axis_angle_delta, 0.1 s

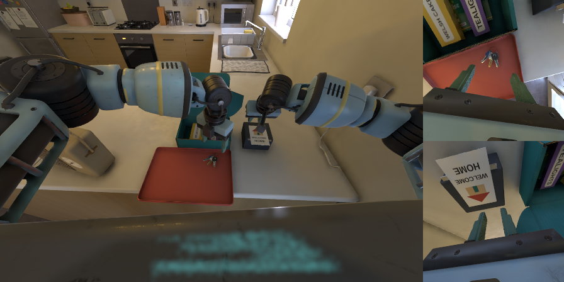R 546 -213 136, 49 -5 -87, 10 99 0, 30. L 434 -32 122, 1 1 -100, -62 -79 -2, 75. Base. Head -3 49. Camera 97 -4 525, 66 -4 -75, -6 -100 0

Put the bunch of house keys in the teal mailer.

right position: 0.0 0.0 0.0
left position: 0.1 0.0 -1.2; rotation: 0.00 0.00 -1.00 0.3; gripper: 7.2
base: 0.0 0.0 0.0
